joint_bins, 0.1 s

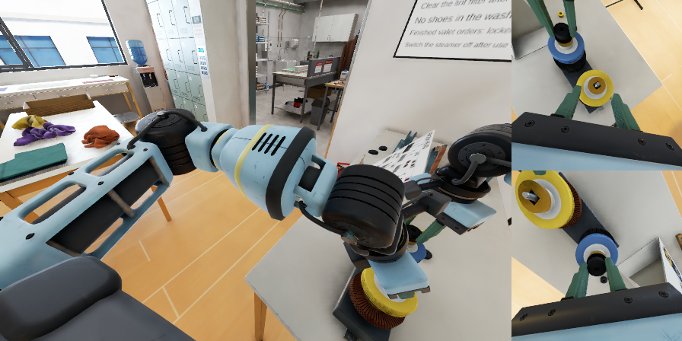R joints 127 37 -96 92 -82 91 -78, 549 -201 986, 1 -1 -100, 75 67 0, 30. L joints 124 11 -90 112 -104 61 41, 414 -128 1005, 23 -51 -83, -91 -42 0, 54. Torso joints 405. Base. Camera 194 35 1325, 73 32 -60, 40 -92 0

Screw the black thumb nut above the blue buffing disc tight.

130 128 125 128 130 126 169 46 128 128 128 128 128 128 128 126 128 128 128 128
